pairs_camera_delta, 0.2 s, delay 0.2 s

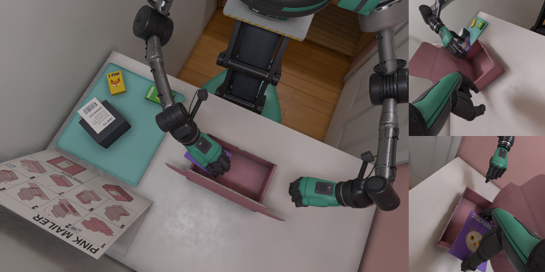R 15 54 791, -2 27 96, 82 55 -14, 96, tips 15 -17 121, 21 113 121, 4 113 122, -13 112 119, -28 104 102. L 279 174 747, -8 50 86, 93 35 -12, 18, tips 15 -24 124, 15 -70 125, 6 -44 74, -10 -40 66, -22 -39 60. Base. Camera 1696, -1 -29 -96

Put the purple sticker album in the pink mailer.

R: position x=+63 y=+46 z=+21 rotation rx=-0.3 ry=-2.1 rz=-8.0 thumb thumb_x=-3 thumb_y=+19 thumb_z=+4 index index_x=-1 index_y=-18 index_z=+6 middle middle_x=+1 middle_y=-6 middle_z=+1 ring ring_x=+1 ring_y=-10 ring_z=+3 little little_x=+0 little_y=+0 little_z=+0 | L: position x=+0 y=+0 z=+0 rotation rx=+0.0 ry=-0.1 rz=+0.0 thumb thumb_x=+0 thumb_y=+0 thumb_z=+0 index index_x=+0 index_y=+0 index_z=+0 middle middle_x=+0 middle_y=+0 middle_z=+0 ring ring_x=+0 ring_y=+0 ring_z=+0 little little_x=+1 little_y=+0 little_z=+0 | base forward=+0 left=+0 turn_left=+0.0
